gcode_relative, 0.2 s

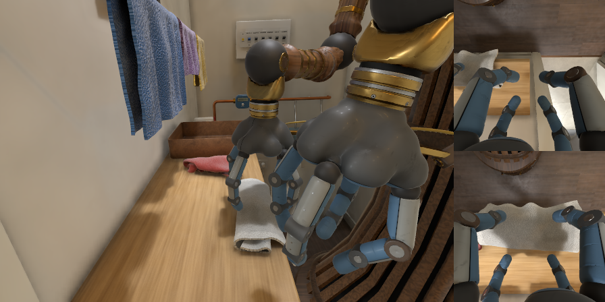R 475 164 916, 3 0 -100, 71 71 2, 122, tips 0 -71 180, 71 0 179, 0 71 179, -71 0 179. L 431 394 983, 24 0 -97, -69 71 -17, 59, tips 0 39 179, 39 0 179, 0 -39 179, -39 0 179. Base. Camera 534 632 1202, 3 -93 -36, -100 -2 -3

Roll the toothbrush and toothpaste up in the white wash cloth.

T1 G91 G1 X2.1 Y0.2 Z-3.2 A-0.2 B0.8 C0.0 S128.5
T1 M100 (thumb) 0.0 -3.5 0.0
T1 M100 (index) 3.3 0.0 0.0
T1 M100 (middle) 0.0 3.2 0.0
T1 M100 (ring) -3.3 0.0 0.0
